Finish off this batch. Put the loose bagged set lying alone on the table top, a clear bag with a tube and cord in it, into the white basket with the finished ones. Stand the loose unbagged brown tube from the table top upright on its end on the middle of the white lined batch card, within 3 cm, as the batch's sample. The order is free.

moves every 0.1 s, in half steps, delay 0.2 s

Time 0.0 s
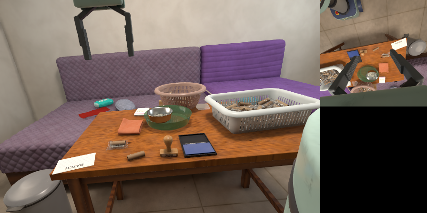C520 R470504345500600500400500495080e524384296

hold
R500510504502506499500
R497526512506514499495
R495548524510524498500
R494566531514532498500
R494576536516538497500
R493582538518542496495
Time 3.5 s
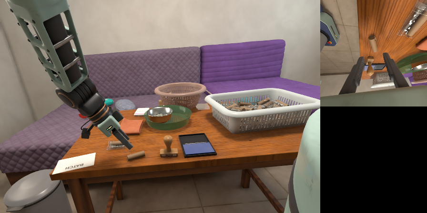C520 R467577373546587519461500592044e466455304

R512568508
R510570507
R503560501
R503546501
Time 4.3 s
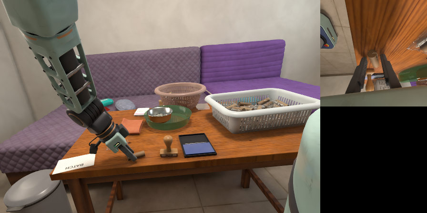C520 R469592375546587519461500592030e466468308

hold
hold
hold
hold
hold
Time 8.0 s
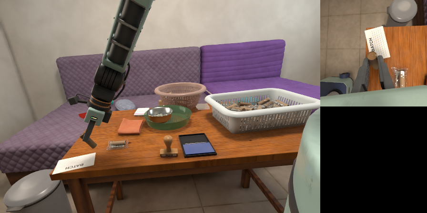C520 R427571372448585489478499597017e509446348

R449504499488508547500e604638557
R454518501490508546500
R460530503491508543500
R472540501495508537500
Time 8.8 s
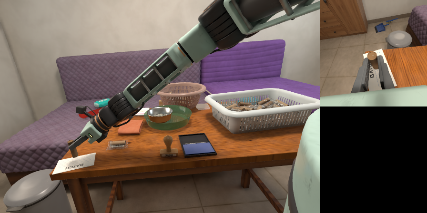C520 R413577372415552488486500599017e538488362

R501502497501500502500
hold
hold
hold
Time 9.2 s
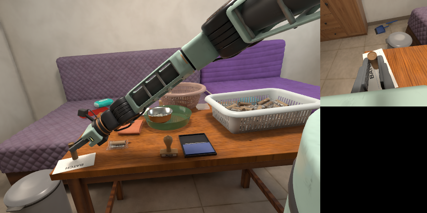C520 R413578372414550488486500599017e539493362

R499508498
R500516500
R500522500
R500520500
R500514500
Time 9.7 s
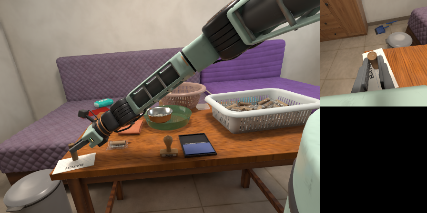C520 R412579372414550488486500599017e540495361

hold
hold
hold
hold
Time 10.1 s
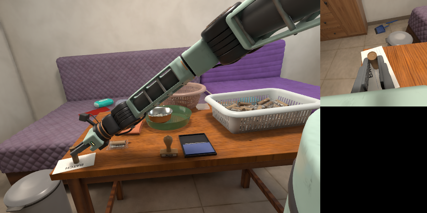C520 R412582372414550488486500599017e539497361

R500498500500500500536
hold
hold
hold
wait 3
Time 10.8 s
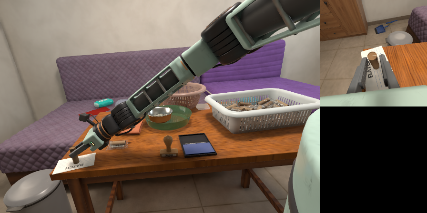C520 R412582372414550488486500599038e539497361

hold
hold
R503500501
hold
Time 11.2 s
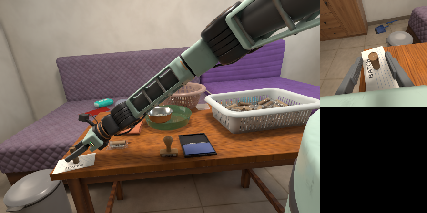C520 R412582372414550488486500599053e539497361

hold
hold
hold
R508474499500500496500
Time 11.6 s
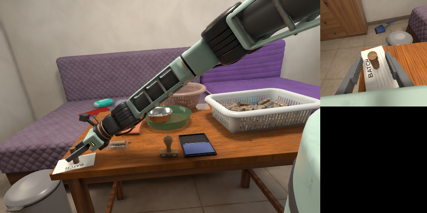C520 R413582372414550488486500599053e539497361

R521448502500500491500
R536418508501500488500
R547410512502500484500
R548430518503502472500
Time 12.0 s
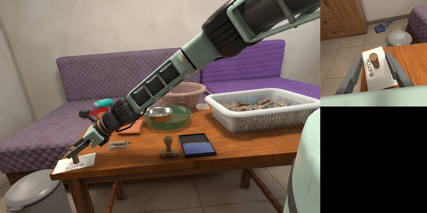C520 R414577372416552488486500599053e540493362

R546458523503502463500
R543486529505504456500
R544500535506504454500
R548504538506504454500
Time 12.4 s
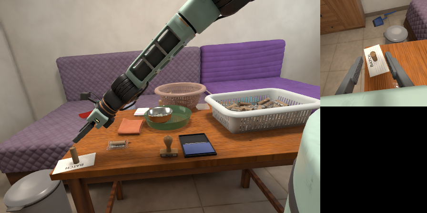C520 R422567375424565490487500599053e539469363

R547506541506504454500
R550508543506506454500
R550512543506506454500
R548516540506506454500
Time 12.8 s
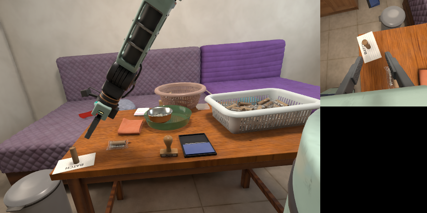C520 R430568381443582493490501599053e522450355

R545518537505504452500
R543520533505504452500
R542522531505504452500
R542524531504504455500
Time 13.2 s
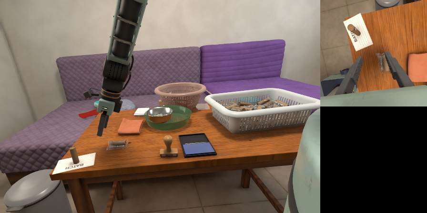C520 R439571388466594497493501600053e504444345

R541524528503504457500
R534520522504502465500
R525518517503502472500
hold
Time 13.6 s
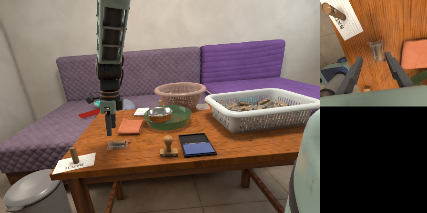C520 R446575393490600499496501600053e491450336

hold
hold
hold
hold
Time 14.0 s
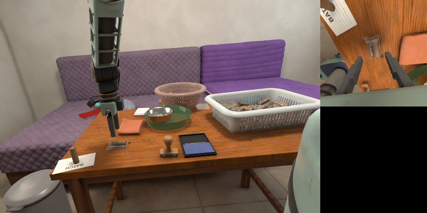C520 R448577395500600500497500600053e487455334

hold
R503500501
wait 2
R500524500500498500500
R500550500
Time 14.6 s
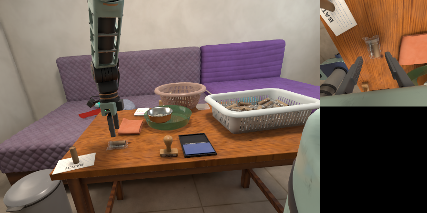C520 R448577395500600500497500600053e487455334

R500572500500496500500
R500574500
R500562500
R500548500
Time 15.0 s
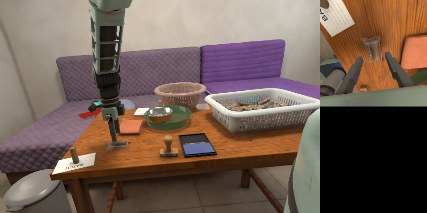C520 R448583395500600500496500600053e487461335

R500530500
hold
hold
hold
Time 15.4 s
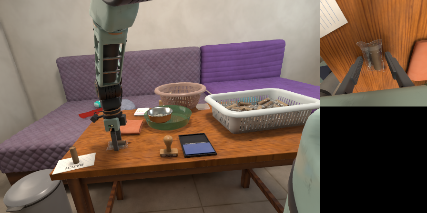C520 R448592395500600500495500600053e486469336

R501500497500500500460
R501500497500500500460
R501500497500500500460
R500500500500500500460
R500500500500500500490
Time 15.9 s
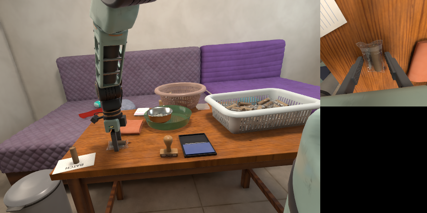C520 R448593395500600500495500600045e486469336

R500500500500500500490
R500500500500500500490
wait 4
R502468499
R503436501500498500500
R508394503500492500500
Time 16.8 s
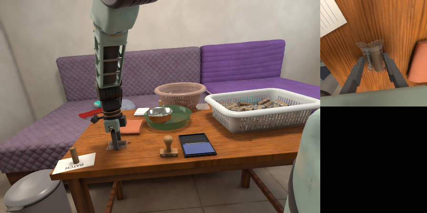C520 R448593395500600500495500600043e486469336

R515374504500482500500
R527364507499476498500
R541366508499470498500
R559386513499466498500
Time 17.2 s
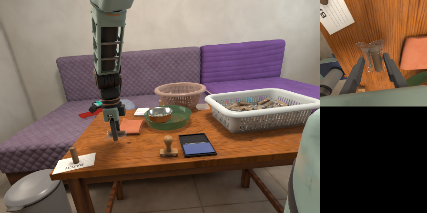C520 R449579395499600500491500600043e487457335

R576414519500462500500
R589442522500458500500
R596464525500454500500
R604478526499452498500
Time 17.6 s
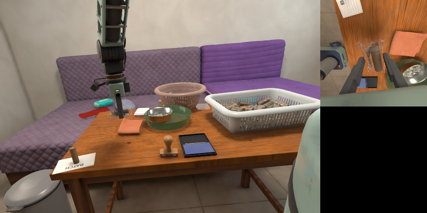C520 R458560397500600500473500596043e494439334

R613488526499450498500
R618494528500450500500
R622498533500450500500
R626498532500452500500
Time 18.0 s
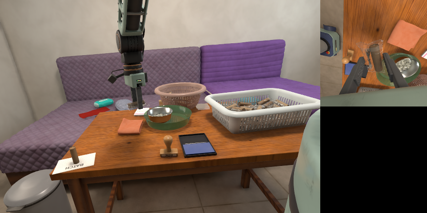C520 R474555401500600500448500585043e505431339

R625498534500452500500
R626500532500452500500
R623500531500450500500
R622500529500450500500
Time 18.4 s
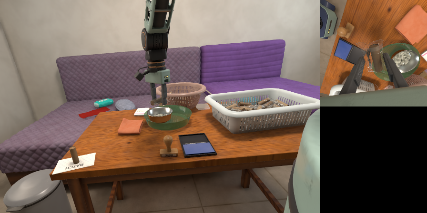C520 R495555407500600500426500567043e519427345

R623498531500450500500
R625498530500450500500
R626498532500450500500
R623498531500450500500
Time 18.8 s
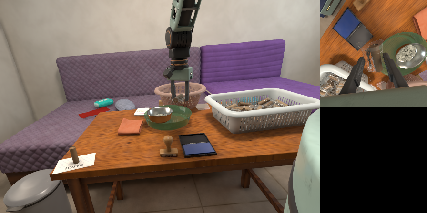C520 R515555412500600500410500543043e534426350

R626500532500452500500
R623500531500452500500
R623500531500452500500
R619498530500452500500e594518509
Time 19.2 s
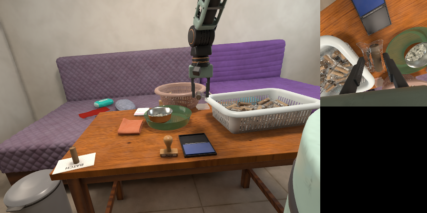C520 R536555417500600500401500515043e550426353

R610500525500456500500e588520505
R589498524502464499500e571518503
R564500515502474499500
R537498510
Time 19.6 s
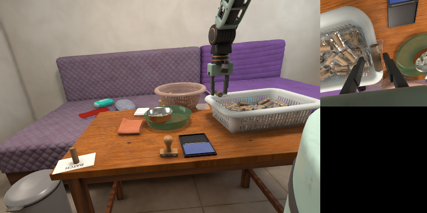C520 R556555422500600500401500488043e566429354

hold
R505498502500498500500
hold
hold
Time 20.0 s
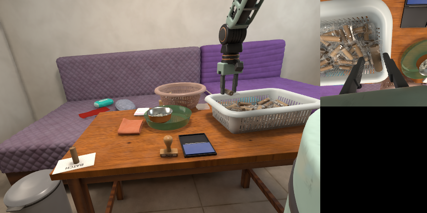C520 R565555424500600500403500477043e572431354

hold
R524502505
R549504511
R583508520
R601510525
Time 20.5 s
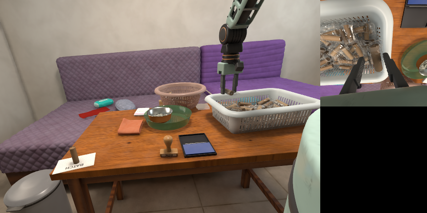C520 R565555424500600500403500476043e573431354

R611518527
R611528527
R596550523
R574568519
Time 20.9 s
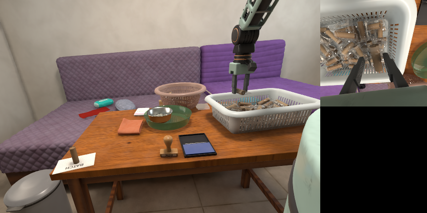C520 R580556428500600500403500476043e581436355

R544574511
R522568505
R507552501
R502540499
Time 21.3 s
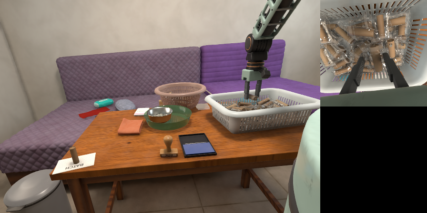C520 R594566431500600500403499476043e588448357

R500526500
R500512500
hold
hold
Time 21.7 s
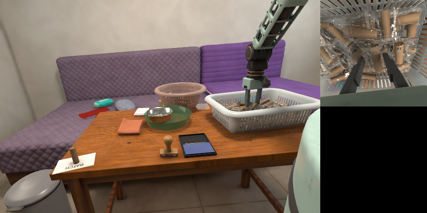C520 R595574431500600500403500476043e588454358

hold
hold
R500498500500500500512
hold
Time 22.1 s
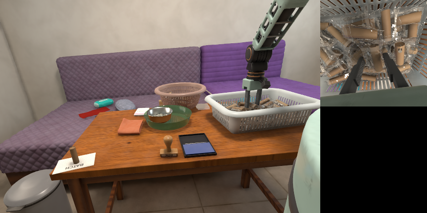C520 R595575431500600500403500476043e588455358

hold
hold
hold
hold
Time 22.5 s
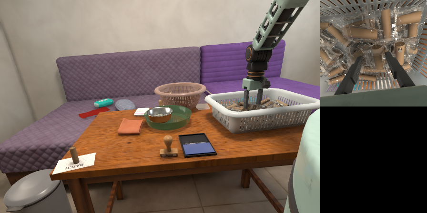C520 R595575431500600500403500476055e588454358

R501486497
R501462497
R500430500500500500509
R500402500
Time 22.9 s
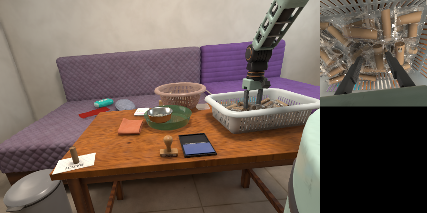C520 R595574431500600500403500476055e588454358

R500388500500500500520
R499386498
R500398500500500500525
R500418500
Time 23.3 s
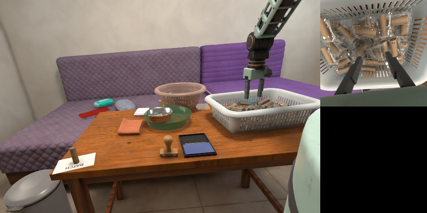C520 R595561431500600500403500476055e588444356

R500444500
hold
hold
R500496500
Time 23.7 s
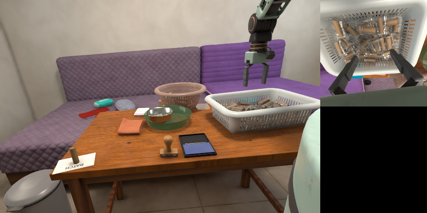C520 R595546431500600501403500476080e587434352

hold
hold
hold
hold
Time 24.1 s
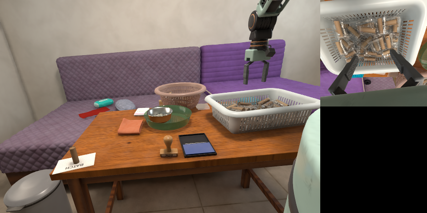C520 R595545431500600500403500476080e587434352

hold
hold
hold
hold
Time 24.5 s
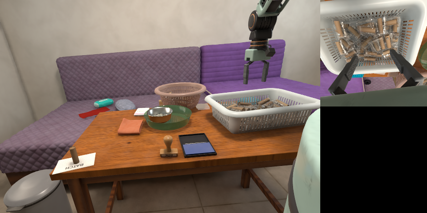C520 R595545431500600500403500476080e587434352

hold
hold
hold
hold
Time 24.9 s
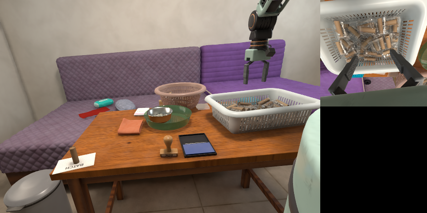C520 R595545431500600500403500476080e587434352

hold
hold
hold
hold
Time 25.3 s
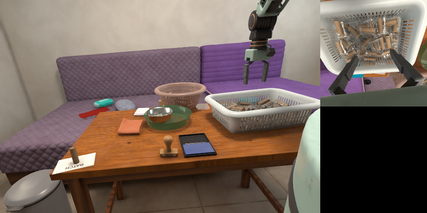C520 R595545431500600500403500476080e587434352

done
